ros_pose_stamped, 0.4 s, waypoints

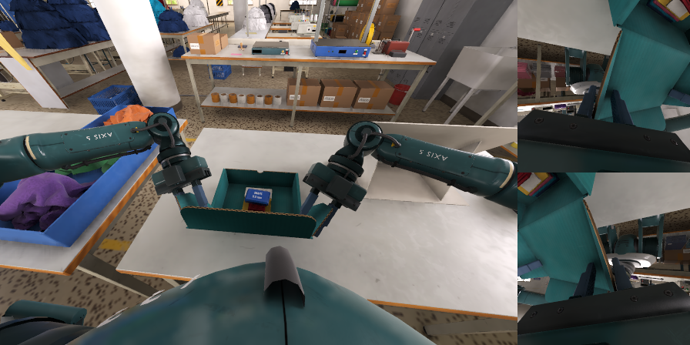R 298 -78 953, -64 46 -62, -34 -89 -31, 31. L 297 162 950, -65 -45 -62, 32 -89 31, 28. Base. Head 6 45. Camera 110 8 1287, 70 7 -71, 10 -99 0
right_pose: {position: {x: 0.2981, y: -0.0777, z: 0.9534}, orientation: {x: -0.894, y: 0.098, z: 0.379, w: 0.217}}
right_gripper: {position: 0.0305}
left_pose: {position: {x: 0.2974, y: 0.1617, z: 0.9499}, orientation: {x: 0.895, y: 0.089, z: -0.382, w: 0.213}}
left_gripper: {position: 0.0276}
base: {forward: 0.0000, left: 0.0000, turn_left: 0.000}
head: {pan: 0.101, tilt: 0.787}

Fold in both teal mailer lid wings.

right_pose: {position: {x: 0.3029, y: -0.0713, z: 0.9582}, orientation: {x: -0.920, y: 0.000, z: 0.391, w: -0.013}}
right_gripper: {position: 0.0215}
left_pose: {position: {x: 0.3012, y: 0.1554, z: 0.9542}, orientation: {x: 0.921, y: -0.008, z: -0.390, w: -0.017}}
left_gripper: {position: 0.0220}
base: {forward: 0.0000, left: 0.0001, turn_left: 0.000}
